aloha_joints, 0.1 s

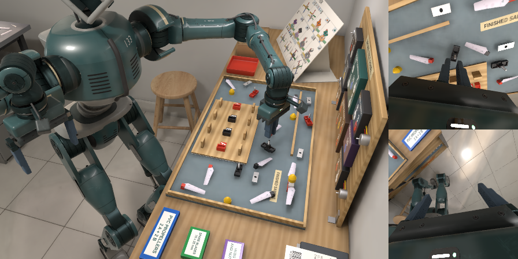R joints 132 78 -97 130 -60 110 -125, 281 -302 1059, 0 0 -100, 4 -100 0, 110. L joints 87 54 -92 92 88 -86 35, 496 299 856, -1 0 -100, -5 -100 0, 15. Torso joints 325. Base. Camera 910 -468 1589, -54 54 -65, 73 69 -3
[1.516, 0.938, -1.606, 1.598, 1.541, -1.497, 0.610, 0.14, 2.313, 1.355, -1.694, 2.271, -1.045, 1.914, -2.184, 1.00, 0.325, 0.000, 0.000, 0.000]

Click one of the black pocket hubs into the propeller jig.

[1.514, 0.935, -1.607, 1.596, 1.539, -1.494, 0.607, 0.14, 2.312, 1.355, -1.694, 2.271, -1.044, 1.915, -2.183, 1.00, 0.325, 0.000, 0.000, 0.000]
